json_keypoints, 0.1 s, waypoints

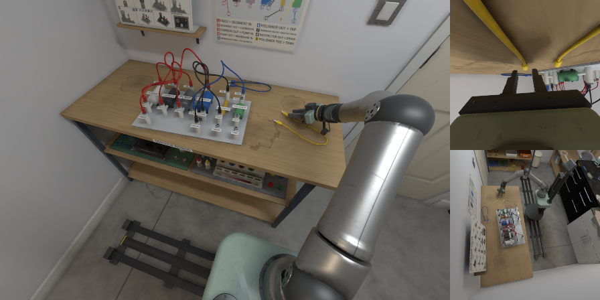R 729 67 834, 39 74 -55, -88 47 1, 30. Base. Camera 2 174 1421, 56 19 -80, 32 -95 0
{"arm": {"points": [682.9, -22.3, 899.3, 751.5, 55.2, 833.6, 707.3, 78.5, 833.9]}, "base": [0.0, 0.0, 0.000]}

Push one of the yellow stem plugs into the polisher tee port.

{"arm": {"points": [689.1, -3.9, 886.6, 759.7, 72.1, 821.3, 715.9, 96.2, 821.0]}, "base": [0.0, -0.5, 0.000]}
